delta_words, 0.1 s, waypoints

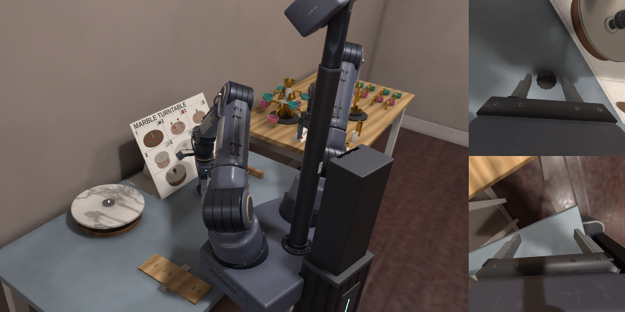R 369 821 1561, 0 100 0, 59 0 -81, 110. L -57 930 1356, 0 100 0, -19 0 98, 62. Base. Camera 963, 4 50 86, 100 -7 0

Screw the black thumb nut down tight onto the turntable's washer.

R left 1 up 1 near 1 tipaway 0 L down 2 B500500500
